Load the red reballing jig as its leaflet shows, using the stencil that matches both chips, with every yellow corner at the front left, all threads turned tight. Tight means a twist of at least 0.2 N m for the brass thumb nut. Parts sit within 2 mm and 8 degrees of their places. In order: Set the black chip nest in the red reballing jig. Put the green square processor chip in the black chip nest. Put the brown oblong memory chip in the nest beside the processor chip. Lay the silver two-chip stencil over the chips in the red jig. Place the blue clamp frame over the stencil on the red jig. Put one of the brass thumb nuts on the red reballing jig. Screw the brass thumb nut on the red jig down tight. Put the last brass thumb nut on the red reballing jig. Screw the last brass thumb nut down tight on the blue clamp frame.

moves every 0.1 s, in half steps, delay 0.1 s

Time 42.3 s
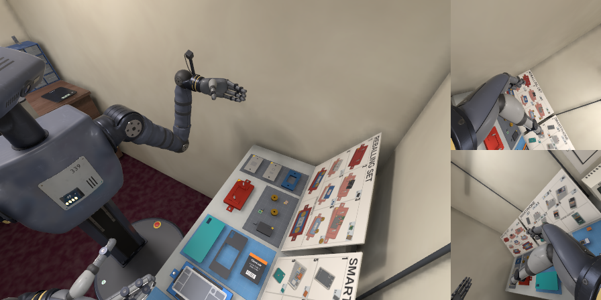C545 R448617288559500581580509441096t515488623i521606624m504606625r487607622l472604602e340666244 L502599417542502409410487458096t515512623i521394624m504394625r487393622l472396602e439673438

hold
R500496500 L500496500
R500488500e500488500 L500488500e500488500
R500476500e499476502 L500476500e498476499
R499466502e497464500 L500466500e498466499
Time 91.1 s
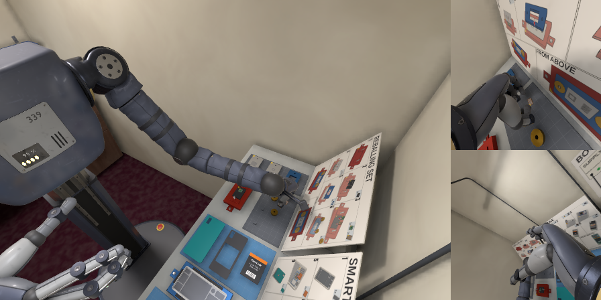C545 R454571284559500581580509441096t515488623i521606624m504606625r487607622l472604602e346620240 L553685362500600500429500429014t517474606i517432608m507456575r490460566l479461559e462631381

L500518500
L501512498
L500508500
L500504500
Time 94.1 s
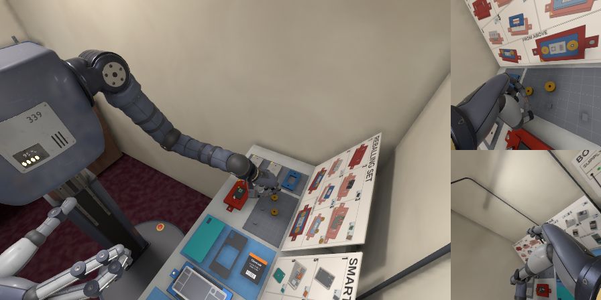C545 R454571284559500581580509441096t515488623i521606624m504606625r487607622l472604602e346620240 L532680366501600501401501485005t518468607i518440608m507455564r490458558l478459552e443639407

L430500516497562500500
L431502515497562500500e475454608
L436504514499556502500e488448597
L445508512499548502500
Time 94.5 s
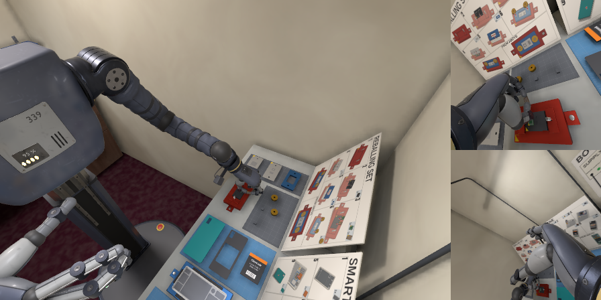C545 R454570284559500581580509441096t515488623i521606624m504606625r487607622l472604602e346620240 L516680369501600500405501531005t518468607i518440608m507455564r490458558l478459552e434633430

L458512507499538502500
L469516505500528500500
L483518503500514500500
L493516503499504502500
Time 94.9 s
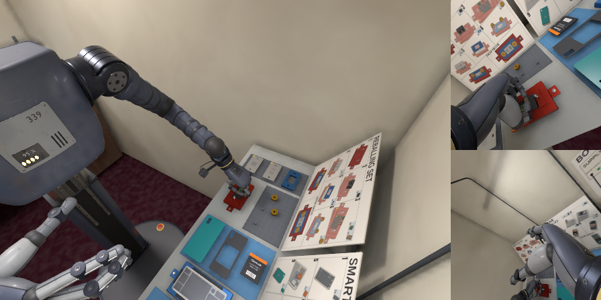C545 R454571284559500581580509441096t515488623i521606624m504606625r487607622l472604602e346620240 L507683370501600500416500555005t518468607i518440608m507455564r490458558l478459552e434625443

L499510502499502502500
hold
hold
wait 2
L500502500500498500500
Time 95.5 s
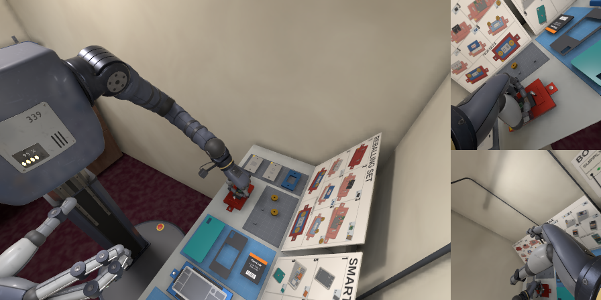C545 R454571284559500581580509441096t515488623i521606624m504606625r487607622l472604602e346620240 L507685371500600500417500556005t518468607i518440608m507455564r490458558l478459552e434624443

L500504500500496500500
hold
hold
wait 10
Lt500498499i500503499
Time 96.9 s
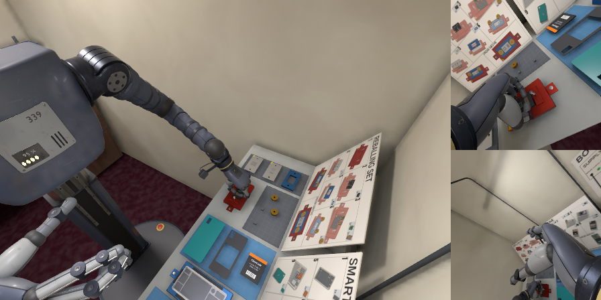C545 R454571284559500581580509441096t515488623i521606624m504606625r487607622l472604602e346620240 L507685371500600500416500554005t518468607i518440608m507455564r490458558l478459552e433625443

Lt499500500i500501500
Lt500502500i500498500
Lt500503500i500497500
Lt500503500i499495500
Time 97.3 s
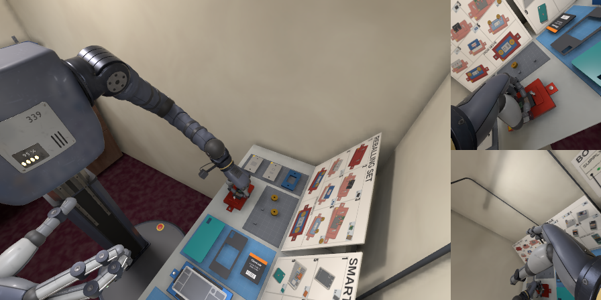C545 R454571284559500581580509441096t515488623i521606624m504606625r487607622l472604602e346620240 L507685371500600500416500554007t517469607i518439608m507455564r490458558l478459552e433625443

Lt500501500m500501505r500502503l500500502
hold
Lr500500502
L500502500503500500500r500500501l500500501
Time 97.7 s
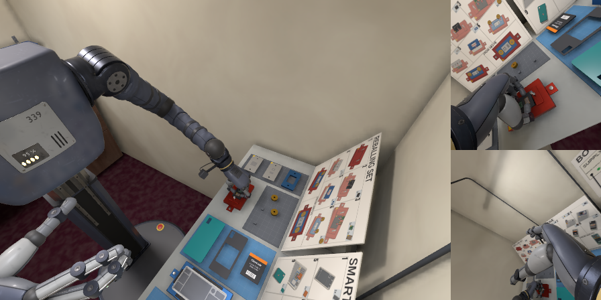C545 R454571284559500581580509441096t515488623i521606624m504606625r487607622l472604602e346620240 L507685371500600500416500554010t518471607i517435608m507456568r490460560l478459554e433625443

L498502499509500501500i500500499r500499501
L498502499509500501500l500501501
L497502500506500499500
L496502502
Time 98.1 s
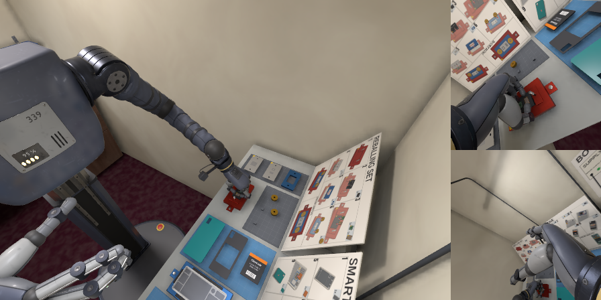C545 R454571284559500581580509441096t515488623i521606624m504606625r487607622l472604602e346620240 L507685371500600504416497554010t518471607i518435607m507456569r490459561l478459555e434626441

L496502502
L498502503
Li501499501
hold
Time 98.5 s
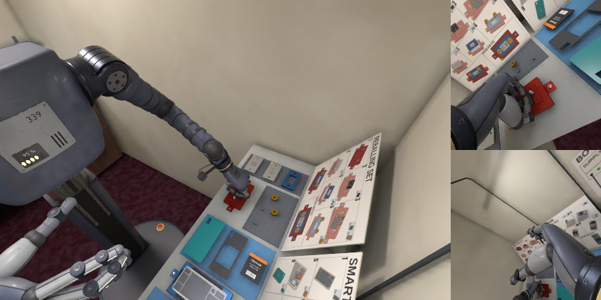C545 R454571284559500581580509441096t515488623i521606624m504606625r487607622l472604602e346620240 L506685371500600505416498554010t518471607i518435607m507456569r490459561l478460555e433626442

hold
L500490500i500499502
L498476499
L500462500i499501500m500500502r500500502l501500501
L500458500m500500503l501501503
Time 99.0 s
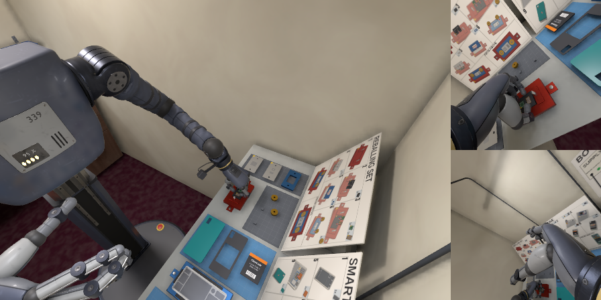C545 R454571284559500581580509441096t515488623i521606624m504606625r487607622l472604602e346620240 L506682371500600505416497554011t518471607i518434609m507456569r490459561l478460555e433625442

L500470500m500500504r500501503
Lr500500502l500501503
Lr500500502
Lm500500501r500500502
hold
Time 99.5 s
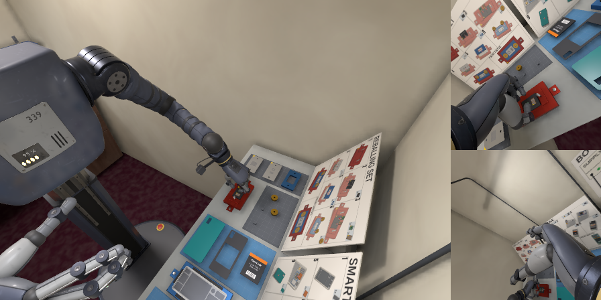C545 R454571284559500581580509441096t515488623i521606624m504606625r487607622l472604602e346620240 L506677371500600505416497554010t518471607i518435608m507456573r490459565l478461559e434623444

Lt500503504i500496506m499500505
Lt500513513i500484515m499498521
Lt501525517i502469516m498478542
Lt499534512i503468509m500445545
Lt499527504i506477501m500446529
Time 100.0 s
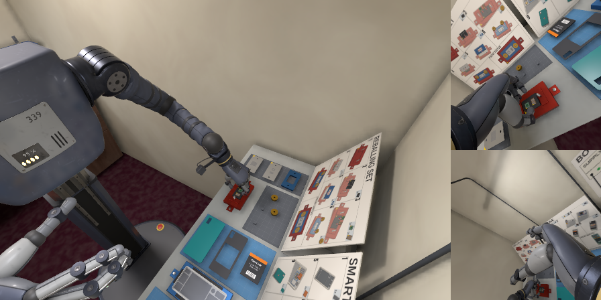C545 R454571284559500581580509441096t515488623i521606624m504606625r487607622l472604602e346620240 L506677371500600505416497554032t518483619i517418623m505454597r490460566l478461559e435623444

Lt498516500m502463510
Lt498507498m501482499
Li501499500
Lm500495499
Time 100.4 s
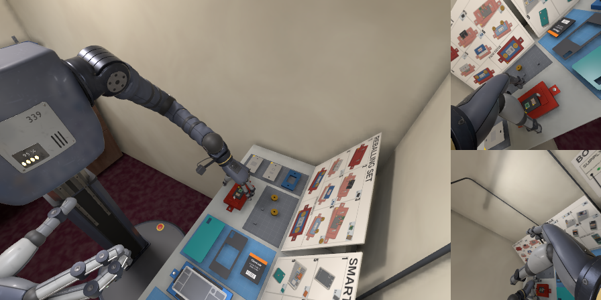C545 R454571284559500581580509441096t515488623i521606624m504606625r487607622l472604602e346620240 L506677371500600505416497554096t516511623i523395624m506398626r490460566l478461559e435623444

Lt500501500
hold
hold
hold
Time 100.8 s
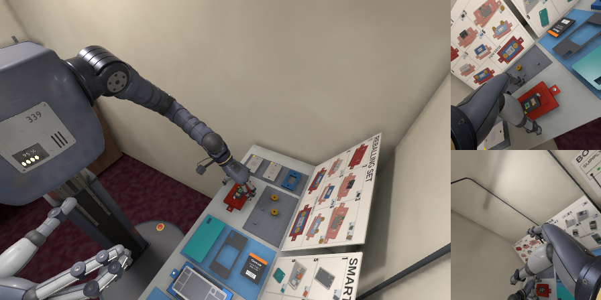C545 R454571284559500581580509441096t515488623i521606624m504606625r487607622l472604602e346620240 L506677371500600505416497554096t515513623i523395625m506393625r490460566l478461559e435623444

L507500505
L515500510t500496501i500505501m500504500
L524500517t500488501i500512501m500512500
L531500522497500500500t500488501m500512500
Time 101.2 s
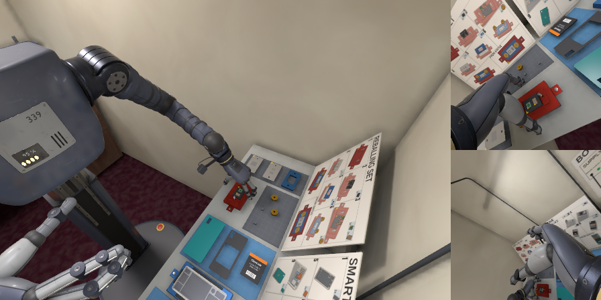C545 R454571284559500581580509441096t515488623i521606624m504606625r487607622l472604602e346620240 L508677372500600505416497554096t515511623i523397625m506394625r490460566l478461559e435623444

L541498529t499487500i501506499m500512500
L549498535t499488500i501507499m500512500
L551500536498498499500t500487500i500510499m500512500
L552500537t500487500i500510500m500512500
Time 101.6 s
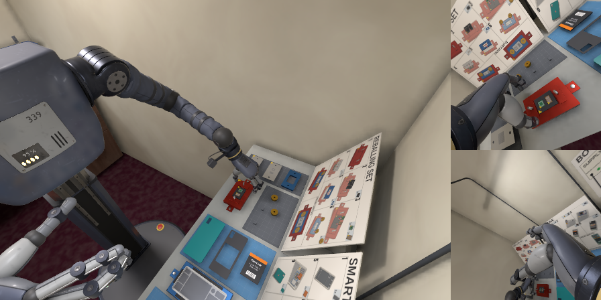C545 R454571284559500581580509441096t515488623i521606624m504606625r487607622l472604602e346620240 L516677378500600504416498554070t515495624i524409626m506410625r490460566l478461559e440619447

L551500539497500500500t500490500i500512500m500511500
L549498537497500500500t500498500i500502500m500501500r500500499
L551498536t500501500i500502500m500502500r499500500
L551500536498498499500t500501500i500501500m500501500r499500500
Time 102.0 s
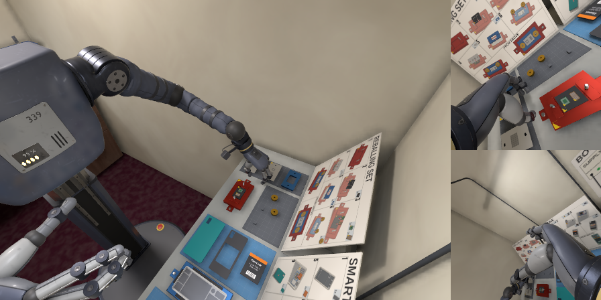C545 R454571284559500581580509441096t515488623i521606624m504606625r487607622l472604602e346620240 L527677387500600502416499554045t515483624i524422626m506423625r490460566l478461559e446614448

L549500537t500495499i500505499m500505499r500500499l501500499
L549500537498500499500t500499500i500501500m500501500r501500500l501500500
L546502532t500494500i500502500m500502500r500500499l501500499
L539504528498500499500t500501500i500499500m500499500r500500501l500500501
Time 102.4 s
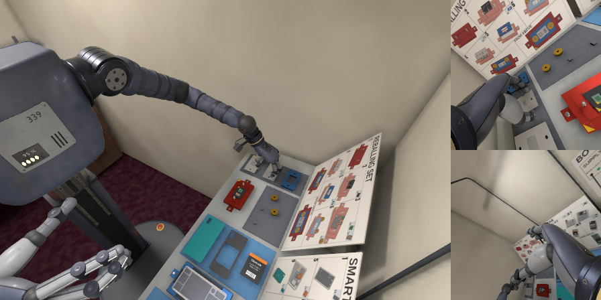C545 R454571284559500581580509441096t515488623i521606624m504606625r487607622l472604602e346620240 L539677395500600501415500553042t515482624i524424625m506425625r490460565l479461559e452611448

L529508521t500496500i500502500m500502500r499500500l500499500
L518508516498498499500t500501500i500501500m501500500r500500501l500500501
L509508509
L503508502500500500500
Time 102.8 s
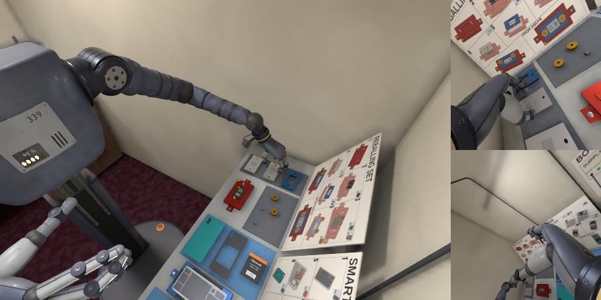C545 R454571284559500581580509441096t515488623i521606624m504606625r487607622l472604602e346620240 L546679400500600499415501553039t515480624i524425625m506426625r490460566l479461559e456610446

L500506500
hold
hold
Lm499500500
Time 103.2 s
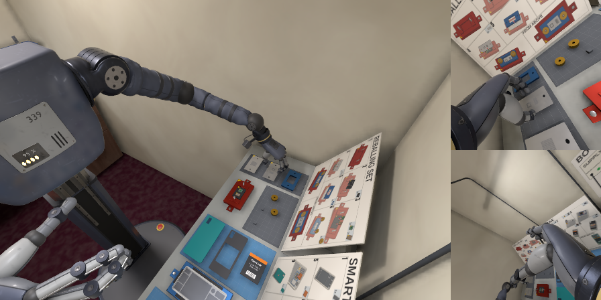C545 R454571284559500581580509441096t515488623i521606624m504606625r487607622l472604602e346620240 L546680400500600499415501553040t515481624i524425625m507425625r490460566l479461560e456611446

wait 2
L500508500
L500514500
L500514500
L500512500
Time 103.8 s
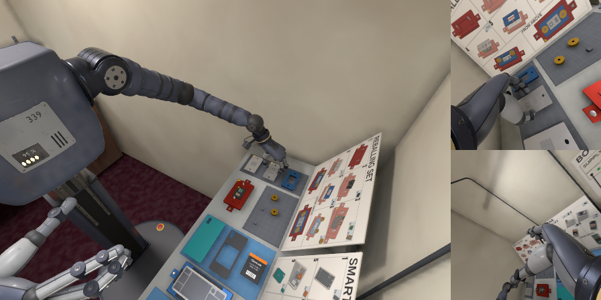C545 R454571284559500581580509441096t515488623i521606624m504606625r487607622l472604602e346620240 L546681400500600499415501553040t515481624i524425625m506425625r490460566l479461560e456612445

L500510500
L500506500
hold
Lm501500500
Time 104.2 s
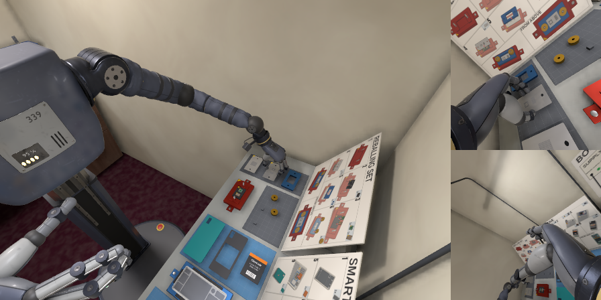C545 R454571284559500581580509441096t515488623i521606624m504606625r487607622l472604602e346620240 L546683400500600499415501553041t515481624i524425625m506425625r490460566l479461560e456613444

Lt500496500i500504500m501504500
hold
Li500505500m500505500
Lt500496500i500505500m499502500
Lt500501500i500505500m499500500
Lt500496499i500501499m500502499
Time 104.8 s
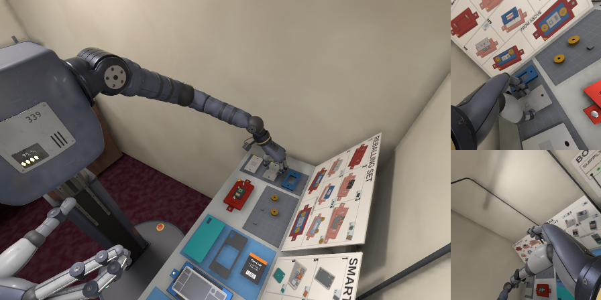C545 R454571283559500581580509441096t515488623i521606624m504606625r487607622l472604602e346620240 L546683400501600499415501553036t515479624i524430626m506427626r490460566l479461560e456613444

Lt501491499i499503499m500504499r500500498l500499498
Lt501486497i499505498m500507498r500500497l501500497
Li499506499l501500497
Lr500500497l501499497
Lr500500497l501500497
Ll500500498
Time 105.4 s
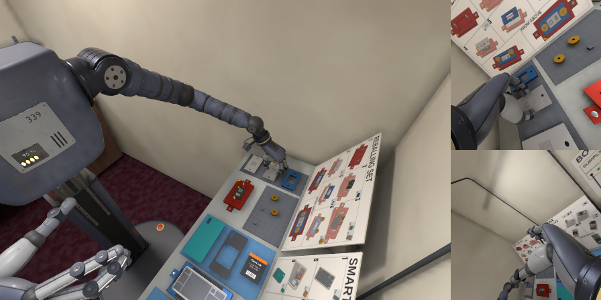C545 R454571284559500581580509441096t515488623i521606624m504606625r487607622l472604602e346620240 L546683400501600499415501553035t515479624i524430625m506427625r490460563l479461556e456613444

Lr500500497l500500498
L497504500
L497494500r500499497l500499498
L496480499
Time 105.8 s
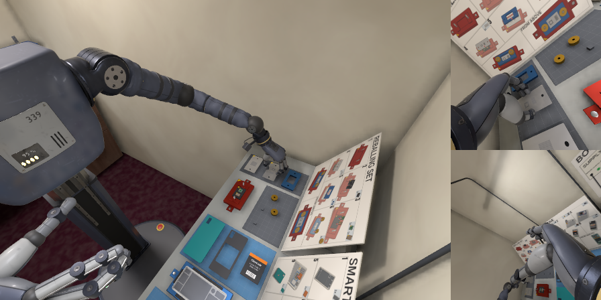C545 R454571284559500581580509441096t515488623i521606624m504606625r487607622l472604602e346620240 L546683400501600499415501553035t515479624i524430625m506427625r490460560l479460554e456613444

L492462494
L480452486r500499498l500499499
L456458469
L436472455
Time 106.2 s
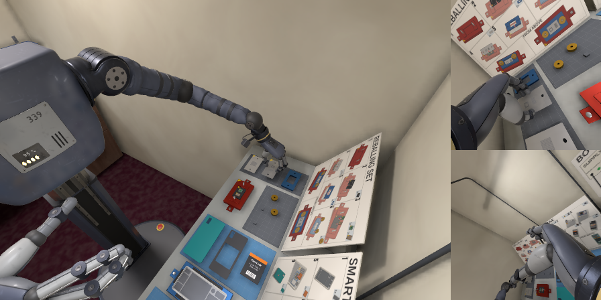C545 R454571284559500581580509441096t515488623i521606624m504606625r487607622l472604602e346620240 L544676398500600500415501553035t514479624i524430625m506427625r490459557l478459552e455609448

L428486446r499499499l500499499
L424496444
L424500444
L426500445500498500500
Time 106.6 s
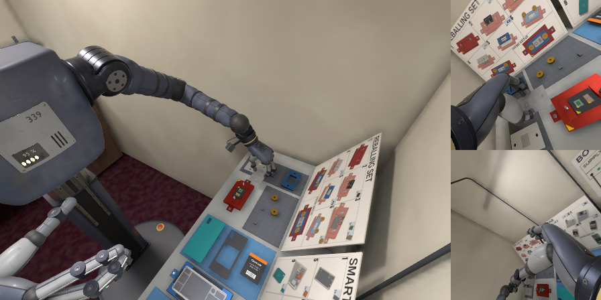C545 R454571284559500581580509441096t515488623i521606624m504606625r487607622l472604602e346620240 L529672387501600500415501553035t514479624i524430625m506427625r490458556l478458551e447611451

L433500450
L441502458
L454504468
L466504476
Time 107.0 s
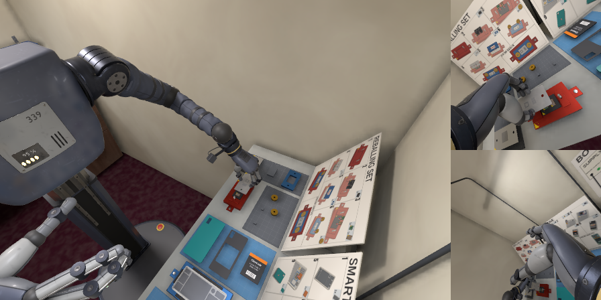C545 R454571284559500581580509441096t515488623i521606624m504606625r487607622l472604602e346620240 L514672377501600500414501552035t514479624i524430625m506427625r490458556l478458551e439617449

L479506485
L491508491
L496506495499500502500
hold
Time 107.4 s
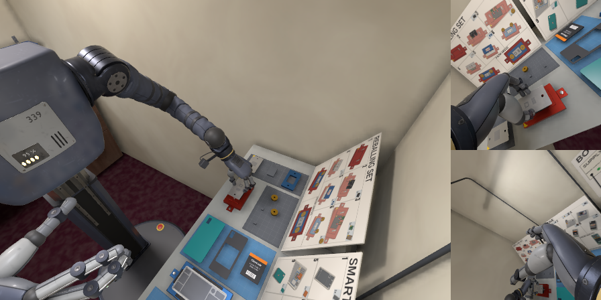C545 R454571284559500581580509441096t515488623i521606624m504606625r487607622l472604602e346620240 L509673373501600500414501552035t514479624i524430625m506427625r490458556l478458551e436620447

hold
hold
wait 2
L500502500500498500500
L500504500
